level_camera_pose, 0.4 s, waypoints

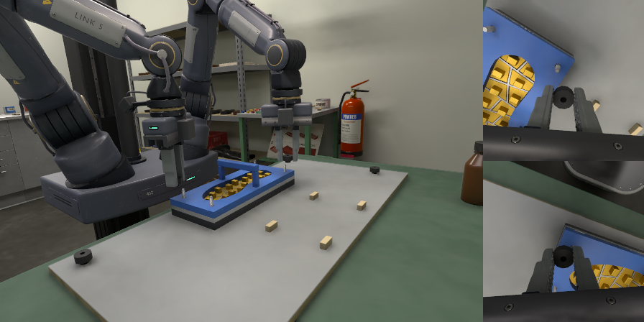R -140 171 552, -1 100 0, 24 0 97, 22. L 99 172 677, 0 100 -1, 97 0 -23, 23. Base. Camera 266, -2 25 97, 100 6 0
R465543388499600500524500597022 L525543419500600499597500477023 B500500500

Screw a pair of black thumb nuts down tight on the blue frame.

R468544390500600500517500599000 L524544425500600500600500495000
